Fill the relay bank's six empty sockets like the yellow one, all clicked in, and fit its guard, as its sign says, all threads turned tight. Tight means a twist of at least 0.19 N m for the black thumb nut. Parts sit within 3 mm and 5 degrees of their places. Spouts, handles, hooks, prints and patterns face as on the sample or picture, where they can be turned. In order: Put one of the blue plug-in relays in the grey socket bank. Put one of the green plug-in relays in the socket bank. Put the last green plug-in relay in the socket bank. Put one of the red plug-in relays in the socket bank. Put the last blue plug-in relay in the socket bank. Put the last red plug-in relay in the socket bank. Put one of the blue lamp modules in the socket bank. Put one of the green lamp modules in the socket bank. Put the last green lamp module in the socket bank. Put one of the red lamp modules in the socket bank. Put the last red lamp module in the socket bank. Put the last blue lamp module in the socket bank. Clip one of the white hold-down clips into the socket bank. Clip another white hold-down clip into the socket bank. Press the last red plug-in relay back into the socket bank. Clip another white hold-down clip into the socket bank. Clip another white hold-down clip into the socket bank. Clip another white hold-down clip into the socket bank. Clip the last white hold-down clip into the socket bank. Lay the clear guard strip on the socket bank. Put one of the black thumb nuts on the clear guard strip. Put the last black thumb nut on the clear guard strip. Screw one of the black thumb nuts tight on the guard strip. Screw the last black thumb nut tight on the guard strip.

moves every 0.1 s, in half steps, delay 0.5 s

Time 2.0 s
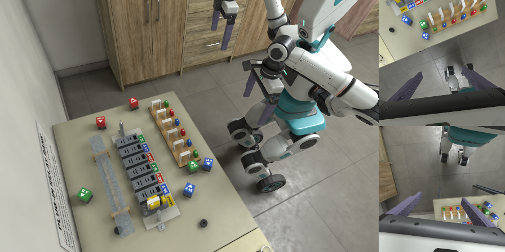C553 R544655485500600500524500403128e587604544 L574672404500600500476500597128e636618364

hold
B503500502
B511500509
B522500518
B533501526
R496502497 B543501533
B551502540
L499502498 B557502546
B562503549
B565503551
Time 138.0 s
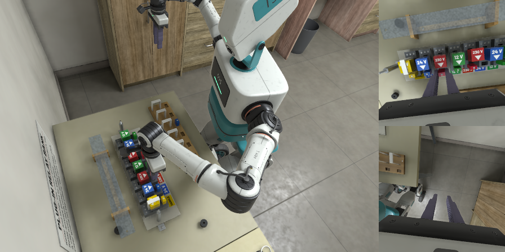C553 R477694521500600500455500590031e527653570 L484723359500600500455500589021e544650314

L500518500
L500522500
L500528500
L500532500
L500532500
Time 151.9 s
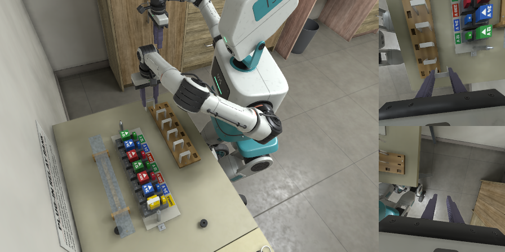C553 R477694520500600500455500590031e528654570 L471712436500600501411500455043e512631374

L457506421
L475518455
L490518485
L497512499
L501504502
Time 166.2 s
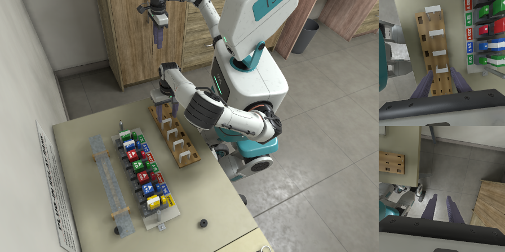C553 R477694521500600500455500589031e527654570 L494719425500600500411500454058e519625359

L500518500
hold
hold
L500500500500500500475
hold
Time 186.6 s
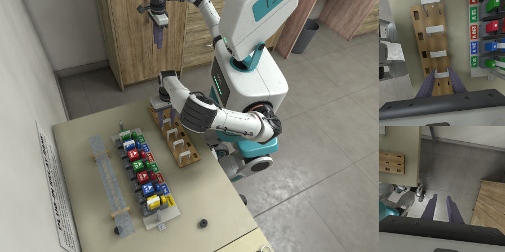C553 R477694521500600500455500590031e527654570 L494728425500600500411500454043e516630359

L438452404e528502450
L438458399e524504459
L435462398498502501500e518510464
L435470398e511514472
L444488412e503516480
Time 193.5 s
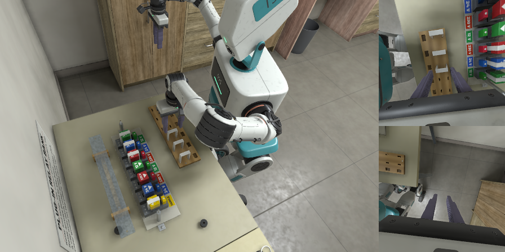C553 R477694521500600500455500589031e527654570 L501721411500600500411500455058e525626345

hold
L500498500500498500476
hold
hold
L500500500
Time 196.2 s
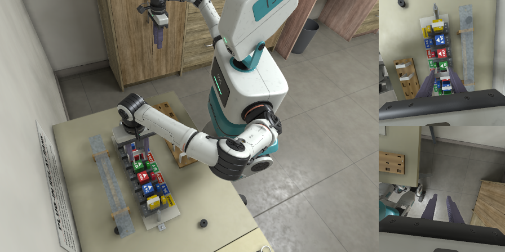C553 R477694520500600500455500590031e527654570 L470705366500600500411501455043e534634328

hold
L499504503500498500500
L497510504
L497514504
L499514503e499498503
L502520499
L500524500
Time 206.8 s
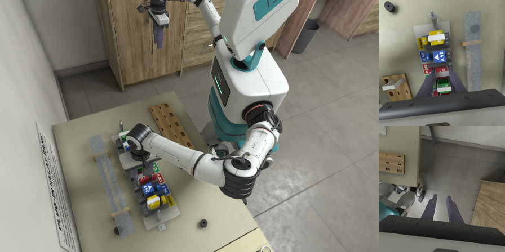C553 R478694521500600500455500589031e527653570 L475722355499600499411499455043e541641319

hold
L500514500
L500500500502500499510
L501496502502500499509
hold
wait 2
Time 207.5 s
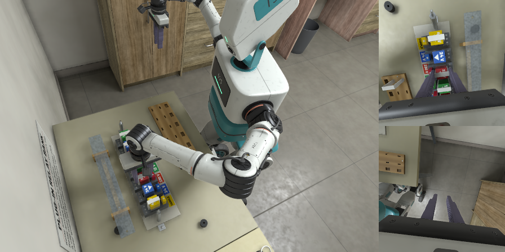C553 R478694521500600500455500590031e528654570 L475722355499600500411499455043e541641319

hold
hold
hold
L500478500
L503454501500500500506
L514446511
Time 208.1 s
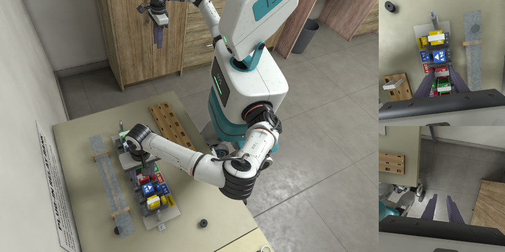C553 R477694521500600500455500590031e527653570 L475722355500600500411500455052e541641319

L535450525
L560466543e529476496
L582482559e535478494
L593496567499500498500e530484494
L594504566e523486497
L594514566e515488499
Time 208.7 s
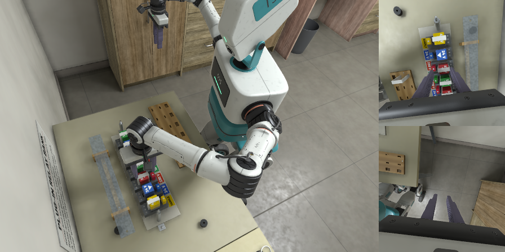C553 R477694521500600500455500590031e527653570 L479711358499600500411500455058e544638319

L590522566e506488504
L572532553e496492506
L550540537e488500504
L525536519e487504502
L508522507
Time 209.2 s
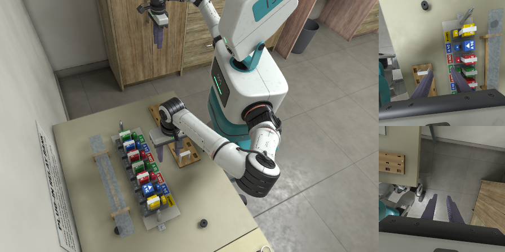C553 R477694521500600500455500590031e527654570 L503710375499600499411499455058e551633318

L501510502
hold
hold
hold
L500524500
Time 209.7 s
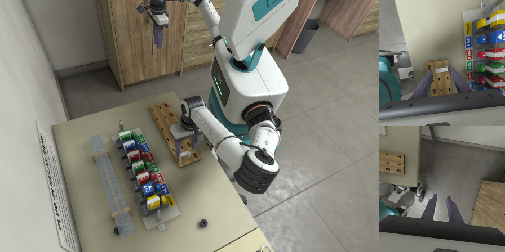C553 R477694520500600500455500590031e527654570 L515718383500600500411500455058e549632320

L500546500500498500500
L500546500
L500532500
L500516500
hold
hold
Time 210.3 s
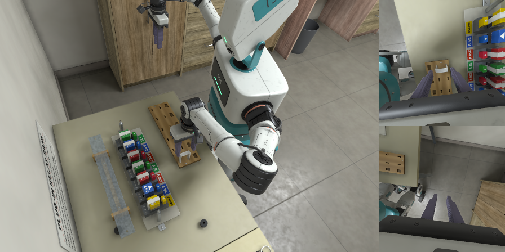C553 R477694521500600500455500590031e527654570 L515722383500600500411500455058e547634319

L500500500500500500476
hold
hold
hold
hold
hold
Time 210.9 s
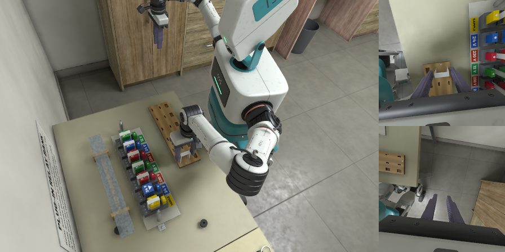C553 R477694521500600500455500590031e527654570 L515728383500600500411500454058e545636319

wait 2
L500484500
L495466496
L482450478
L465440457e539494485
L448438437e537500484
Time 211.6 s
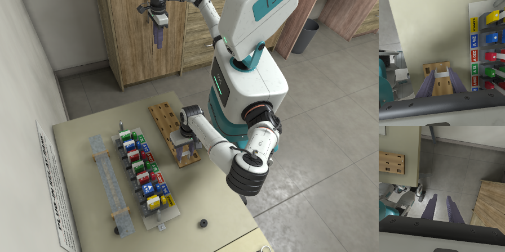C553 R477694521500600500455500590031e527654570 L515728383500600500411500454043e545636319

L436442423e527506486
L428450416e515506490
L426456412e504504495
L425462410498502501500e494504501
L426470412e485502505
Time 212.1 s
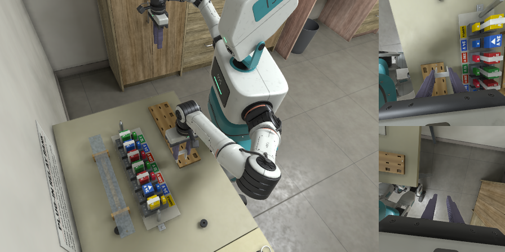C553 R477694521500600500455500589031e527654570 L508714375500600501411500454043e553635316

L436490423
L450510440
L472518467
L490518489
L497512499
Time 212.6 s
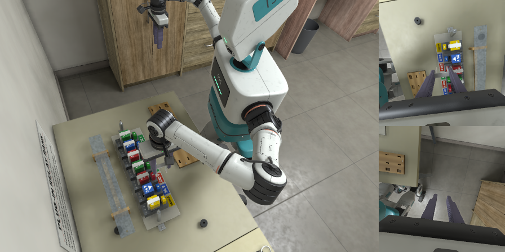C553 R477694521500600500455500590031e527654570 L488703351501600501411501455043e554636315

hold
hold
hold
hold
L501504502500498500500
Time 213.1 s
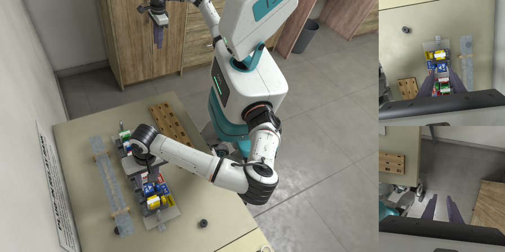C553 R477694521500600500455500590031e527654570 L481706343500600500411500455043e551639315

L501510502
L500514500500498500500
L500514500
L500520500
L500526500
L500530500
L500530500
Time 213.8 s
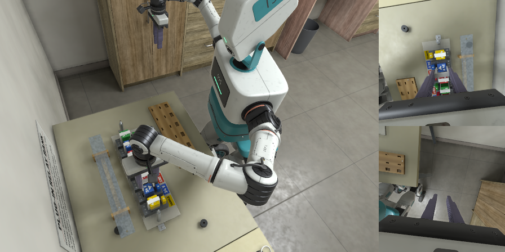C553 R477694521500600500455500590031e527654570 L481708343500600500411500454043e551639315

L500530500
L500530500
L498526501
L500522500e498500501
L500518500
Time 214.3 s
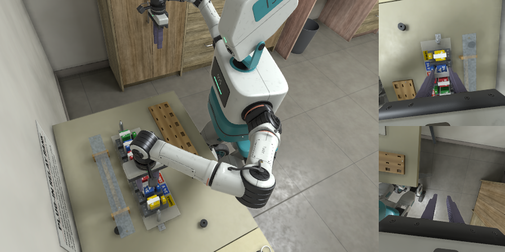C553 R477694521500600500455500589031e527654570 L481715343500600500411500453043e550642314

L500516500
L500518500
L500520500e499516494
L500526500e498524492
L500532500e499522494
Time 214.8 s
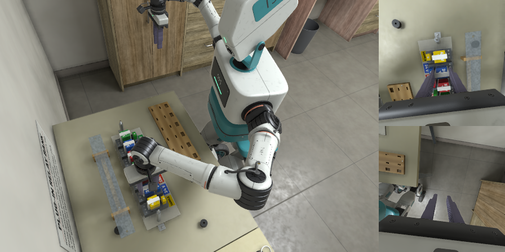C553 R477694521500600500455500590031e527654570 L481721343500600500412500453043e550643314

L501534497
hold
hold
L500516500
L500500500500500500510
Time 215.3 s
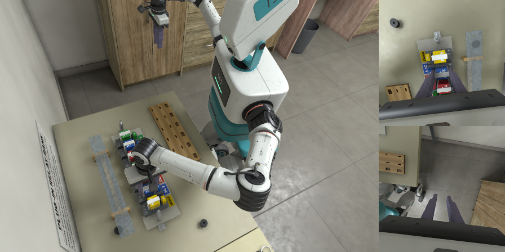C553 R478694521500600500455500589031e527654570 L481723343500600500411500454043e549646313

L500496500500500500509
hold
hold
hold
hold
hold
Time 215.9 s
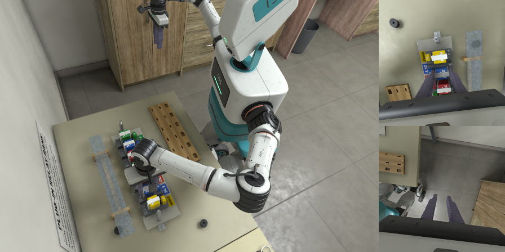C553 R477694520500600500455500590031e527654570 L481723343500600500411500454043e550646313

hold
L500474500
L496450502500500500516
L480442506
L456452511
L421476522
L396500530
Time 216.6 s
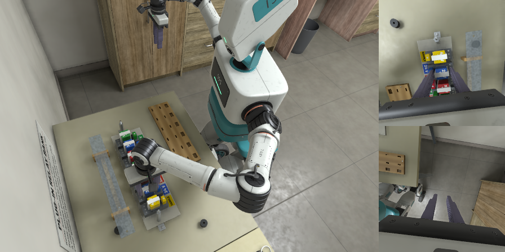C553 R477694520500600500455500590031e527654570 L481720343500600500411500454052e550645313

L384520532500502500500e399506576
L388532530
L409546524
L435554517
L464544509
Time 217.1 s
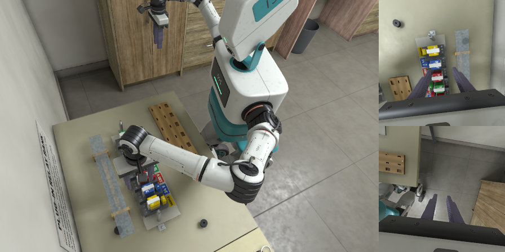C553 R477694521500600500455500590031e527654570 L468710347500600500411500454068e536642323

L487526502
hold
L501504497
hold
hold
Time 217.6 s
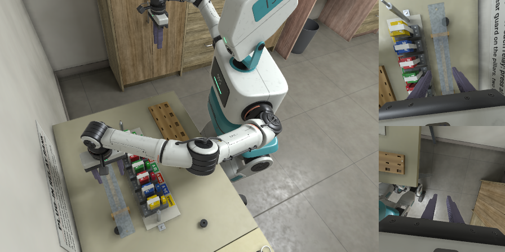C553 R477694521500600500455500589031e527654570 L445721353501600500411501454068e517649339

hold
L498518501
L498536501
L500538500
L500524500
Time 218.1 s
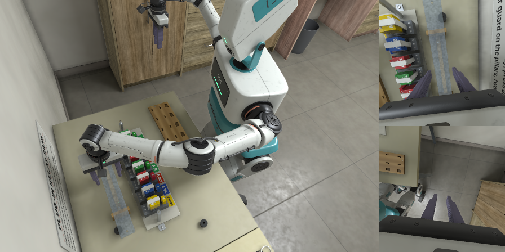C553 R477694521500600500455500590031e527654570 L444723353500600500411500454068e517650338

L500510500
L500504500
hold
L500500500500500500471
hold
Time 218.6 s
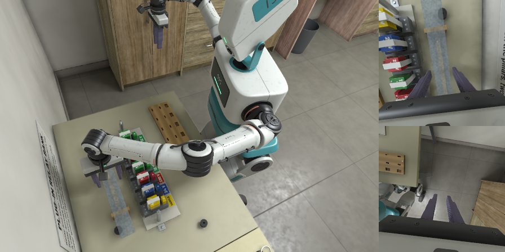C553 R477694521500600500455500590031e527654570 L444730353500600500411500454068e517653338

hold
hold
hold
hold
hold
hold
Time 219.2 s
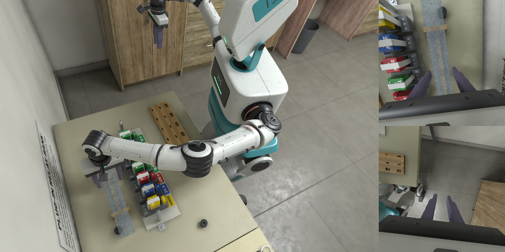C553 R477694521500600500455500590031e527654570 L444730353500600500411500454050e517653338

L500486500
L503470501
L513448507
L528434515
L553428525e537448475
L574432534e549446468
L583440541e553454467
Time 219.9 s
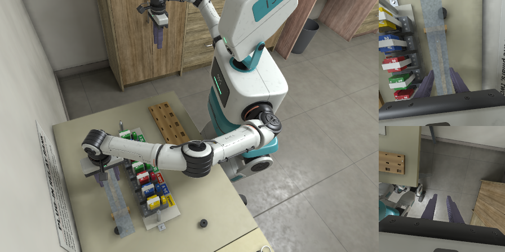C553 R477694520500600500455500590031e527654570 L444727353500600500411500454049e517652338

L583454541e548466471
L566484532
L545510522
L522520511
L506516504
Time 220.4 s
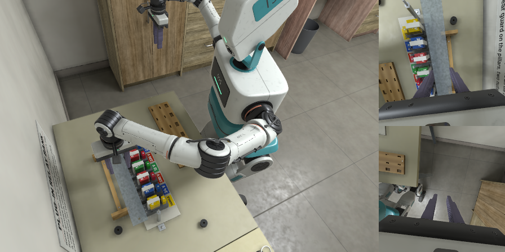C553 R477694521500600500455500590031e527654570 L459710361499600499411499454049e528639331

L500510500
hold
hold
hold
hold
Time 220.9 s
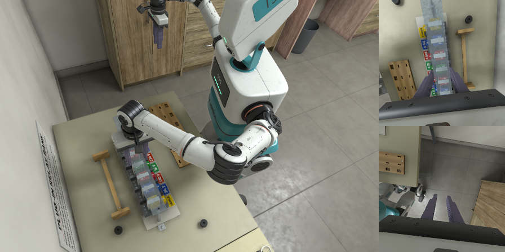C553 R477694521500600500455500590031e527654570 L470710366500600500411500454049e534637327

L500502500
L501506502
L501510502
L500510500
L500510500
L498510501
L500510500
L500510500
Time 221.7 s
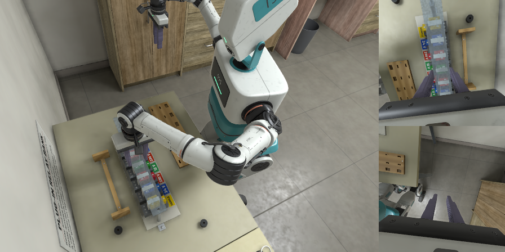C553 R477694521500600500455500589031e527654570 L470712366500600500411500454049e533638327

L500510500
L500510500
L500510500
L500510500
L500510500
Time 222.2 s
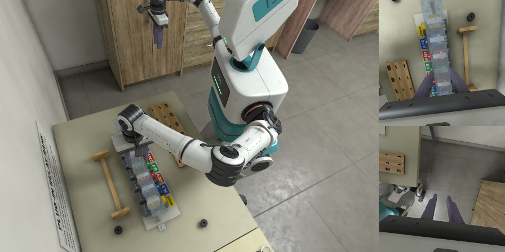C553 R477694521500600500455500590031e527654570 L469715366500600500411500454049e533639326

L500510500
L500508500
hold
hold
L500500500
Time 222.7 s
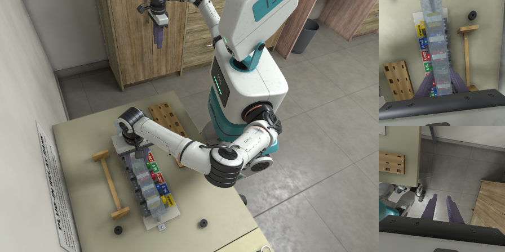C553 R477694521500600500455500590031e527654570 L469718366500600500411500454049e532641326

hold
hold
hold
L500500500500500500516
hold
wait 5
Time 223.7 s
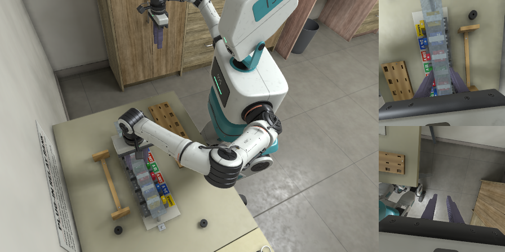C553 R477694521500600500455500590031e527654570 L469718366500600500411500454049e532641326

hold
L500478500
L499456494500498500479
L494440470500492500500
L487434439500486500500
L483438414500482500500
L480448398500476500500
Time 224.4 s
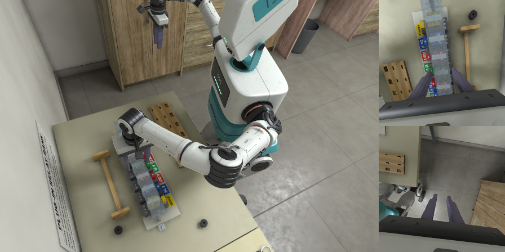C553 R477694520500600500455500590031e527654570 L469716366500600500411500454065e532640326

L475456389499474498500e506494499
L476464387499474498500e498494505
L476484387498474501500
L478510390498474501500
L479550405497474499500
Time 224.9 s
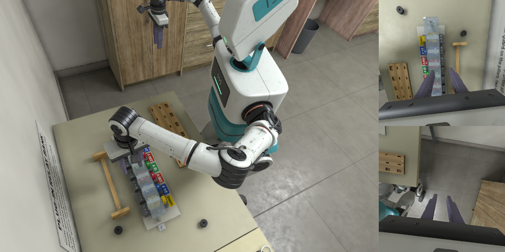C553 R477694521500600500455500590031e527654570 L465699345500600501420500440044e537638324

L482584424497474499500
L487606448498478501500
L493614468498484501500
L496606484498492501500
L498590492
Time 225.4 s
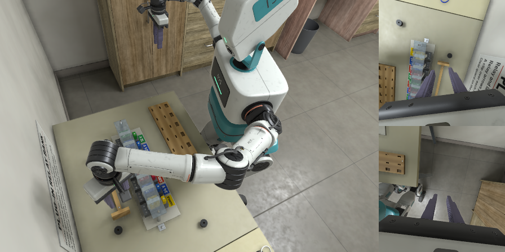C553 R477694520500600500455500590031e527654570 L460700319500600501435501424044e534641324

L499558498
L500530500
L498512501
hold
hold
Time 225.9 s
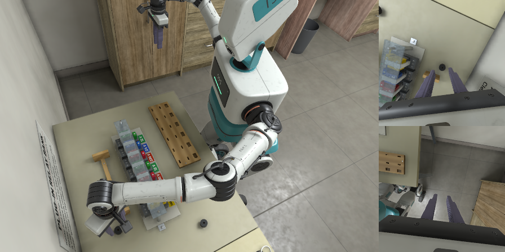C553 R477694520500600500455500590031e527654570 L458729311501600501445501416044e532654321

hold
L500518500
L500534500
L500534500e496508502
L500522500
L498510501
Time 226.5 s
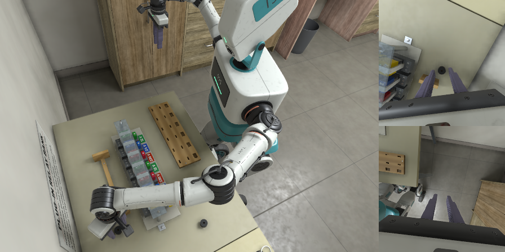C553 R477694521500600500455500590031e527654570 L458732311500600500445500416044e532656321

hold
hold
L500500500500500500472
hold
hold
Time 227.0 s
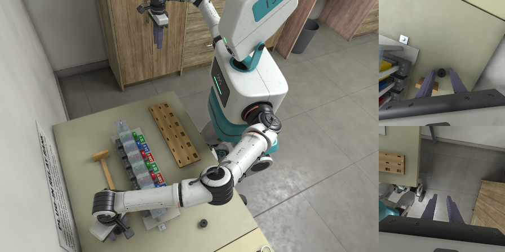C553 R477694521500600500455500590031e527654570 L458738311500600500445500416044e531658321

hold
hold
hold
hold
hold
L501474502
